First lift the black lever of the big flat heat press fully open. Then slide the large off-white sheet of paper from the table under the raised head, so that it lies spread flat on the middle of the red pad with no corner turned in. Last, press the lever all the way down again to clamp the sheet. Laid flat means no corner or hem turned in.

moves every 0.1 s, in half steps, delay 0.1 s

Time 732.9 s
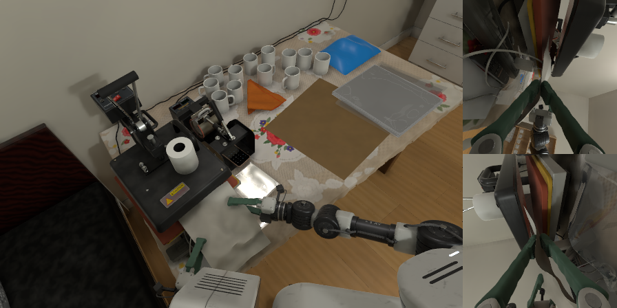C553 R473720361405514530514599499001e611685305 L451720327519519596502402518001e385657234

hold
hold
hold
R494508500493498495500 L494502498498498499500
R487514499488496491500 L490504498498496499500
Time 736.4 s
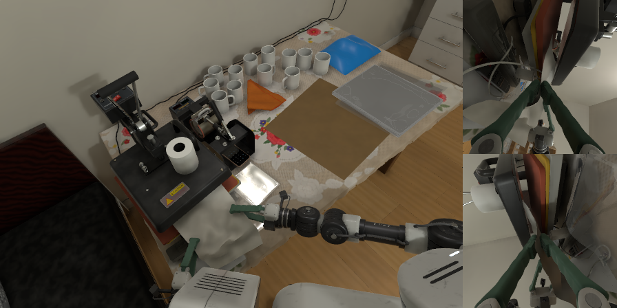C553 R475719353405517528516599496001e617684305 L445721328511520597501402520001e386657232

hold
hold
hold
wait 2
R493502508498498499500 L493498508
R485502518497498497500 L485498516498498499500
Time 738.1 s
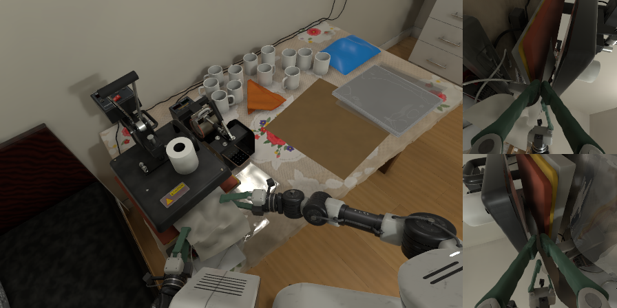C553 R465720364405522521521597491001e600677307 L436720338506523597498403523001e383653242

R499500502501500498500
hold
L500500500
hold
hold
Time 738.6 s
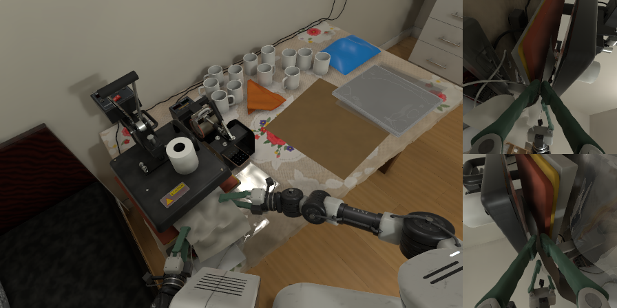C553 R465720364405523521521597491001e600677307 L436720338506523597498403523001e383653242

hold
L502490501503502503525
L505482498508504507538
L519484488514506509500
L533492474515506510531
R501500498 L541496466510508508500
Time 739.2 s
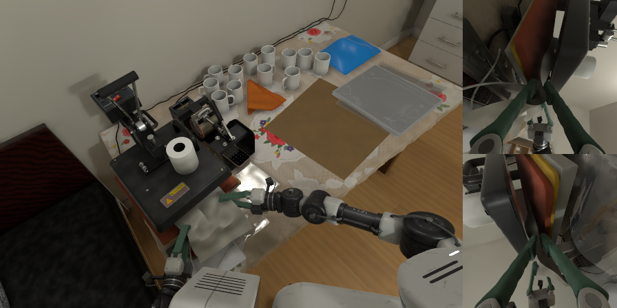C553 R465720364405523521521597491001e600677307 L439718336508517598504401517026e385657236

L541498464505508504503
L541500464504508501500
L539502466502508501484
L524504475497506497500
L511506489492502493500
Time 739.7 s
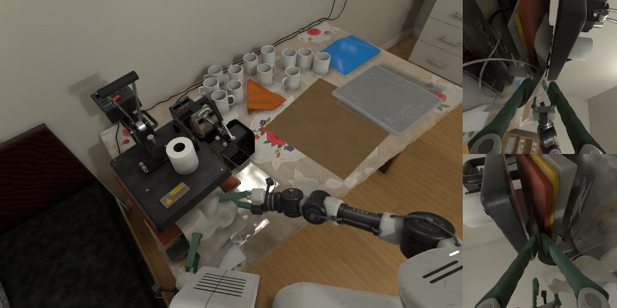C553 R465720364405523521521597491001e600677307 L450717327514514598508401513022e388660229

L503506499
hold
L500500500
hold
hold
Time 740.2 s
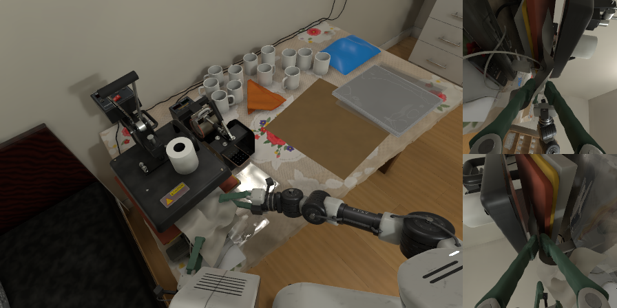C553 R465720364405523521521597491001e600677307 L450718326514516598505401516020e387659230

hold
hold
L500502500500500500490
L500504500500500500490
L500504500500500500490
L500502500500500500491
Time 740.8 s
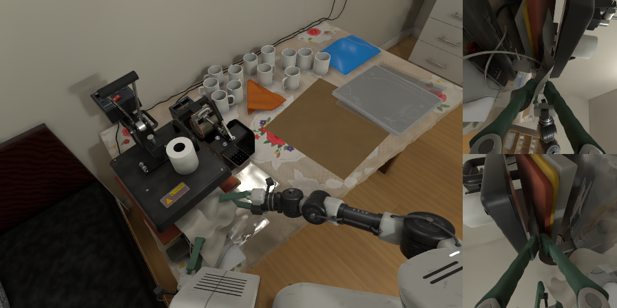C553 R465720364405523522521597491001e600677307 L450719326514516598505401516010e387659230

L500500500500500500495
hold
hold
hold
R499490497506500507525
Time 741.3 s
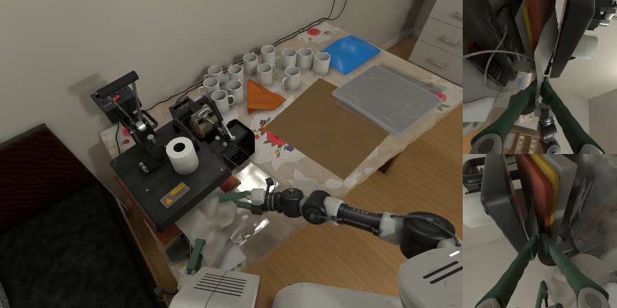C553 R465720364405523521521597491001e600677307 L450719326514516598505401516001e387659230

R501482492511500511538
R509486478515502512500
R518490464517504513524
R529494458511506511500
R535498458506506507497
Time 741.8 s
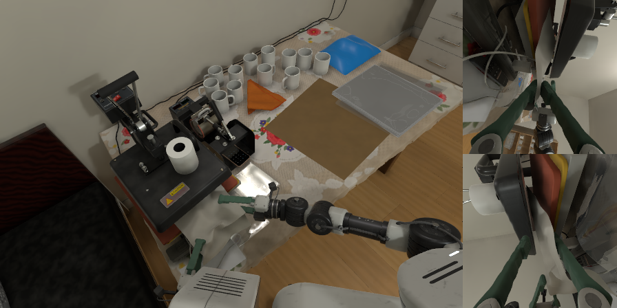C553 R468717357404511526512599502038e608684305 L450719326514516598505401516001e387659230

R535498458504504506500
R532500461501502503484e547514494
R524504475496502499500e533500502
R516506491493500495500e519492507
R506504500495500496500
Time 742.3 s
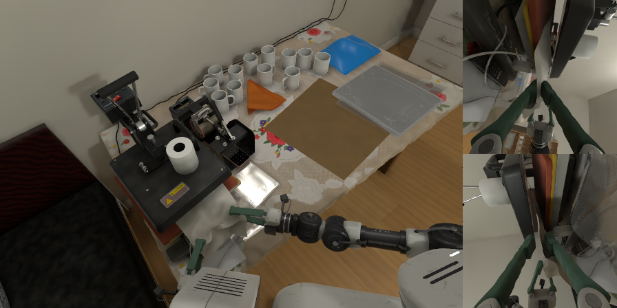C553 R476718349405511529512599501020e619686304 L450719326514516598505401516001e387659230

hold
hold
hold
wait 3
R500504500499500497480
R500504500497500497500
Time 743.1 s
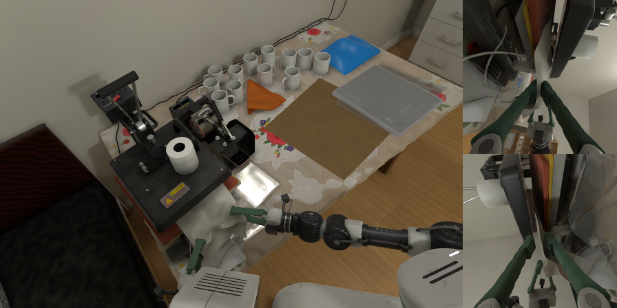C553 R476718349405513529513599500020e619686304 L450719326514516598505401516001e387659230

R500502500
hold
hold
hold
hold
hold
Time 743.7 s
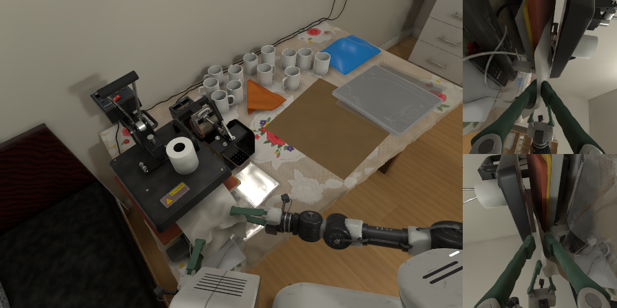C553 R476718349405514528514599499009e619686304 L450719326514516598505401516001e387659230

hold
hold
hold
R502500501497496501500 L499496497
R505500504496494500500 L498494495503498499500
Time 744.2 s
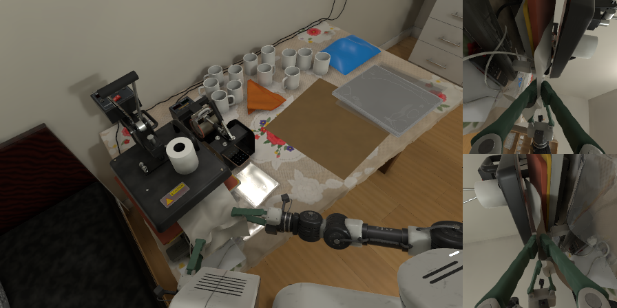C553 R476718349405514528514599499001e620685304 L450719326514516598505401516001e387659230

R508498507496494500500 L497494492503496497500
R509498505496494500500 L497494492503496499500
R508498507497494501500 L497492492504496500500
R508500507497494501500 L497494492
R505500504 L498496495503498499500
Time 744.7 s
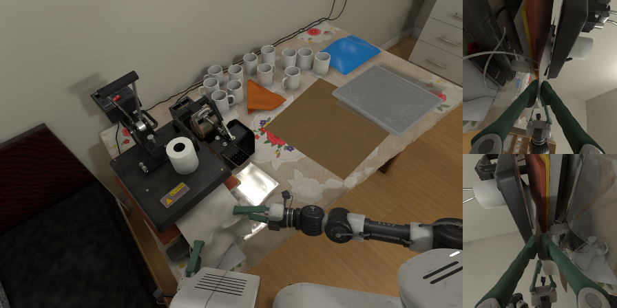C553 R478718351403514522513599496001e621683306 L449717324512513598503401513001e388660226

hold
hold
hold
hold
hold
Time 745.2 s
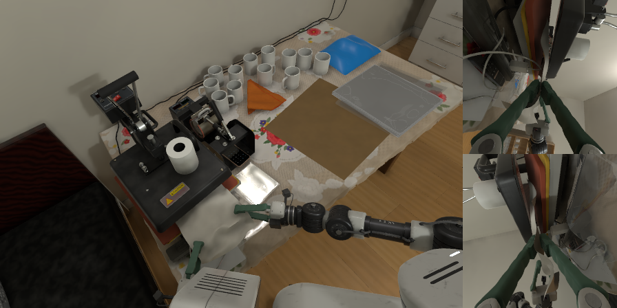C553 R478718351403514521513599496001e621683306 L449716324511513599503401512001e389660226

hold
hold
R499508502495500496500 L497508503495500496500
R496514505492500493500 L493518506492498493500
R489512511494502493500 L487516512493498495500
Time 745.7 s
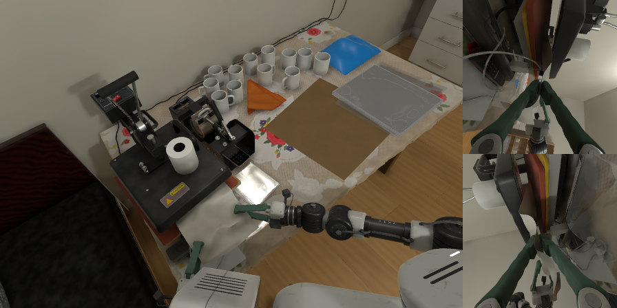C553 R478719352403516521515599493001e620682306 L449718324512515598501401515001e388660227

R485508516495502496500 L483510517495498496500
R482506519 L482506519495498496500
R481504521497502497500 L481506521494496498500
R480504520 L480506520496496499500
R481502521499502497500 L480506518496496499500
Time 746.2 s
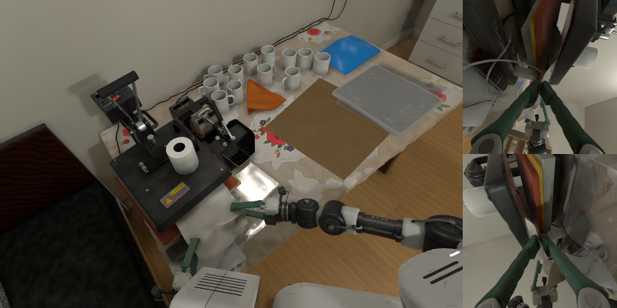C553 R474721356404520521518598489001e613681307 L445720329510519598497402519001e386658232

R487502512 L487504512
R496500505
hold
hold
hold
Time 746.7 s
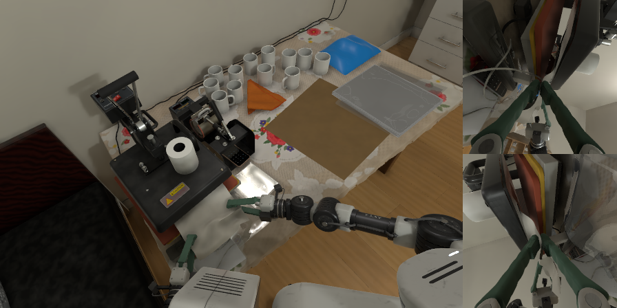C553 R472721358405520522518598489001e610681307 L442721331509520598497402520001e386657233

hold
hold
R493500508 L493500508501500498500
R485498516 L485500516501498498500
R483498521 L480500518499498497500
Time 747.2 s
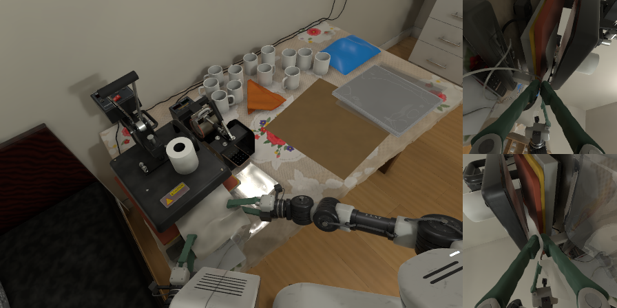C553 R471721359405520522518598489001e608680307 L442721332509519598496402520001e385657234

R484498520 L480502518499498497500
R484498520 L482500519499498497500e497494520
R484496520 L482498519501496498500e494494521
R484496520 L483498517499496497500e495492519
R484498520 L483498517
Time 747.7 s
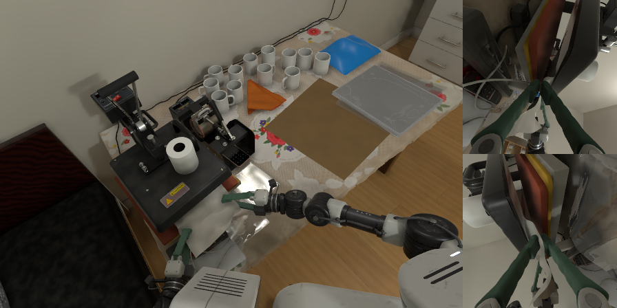C553 R466720364404520522518598489001e600678307 L437721337507520598493402520001e384655240

R485498518 L485496518501498498500
R487496517 L485496516501498498500
R492496510 L490498509
hold
hold
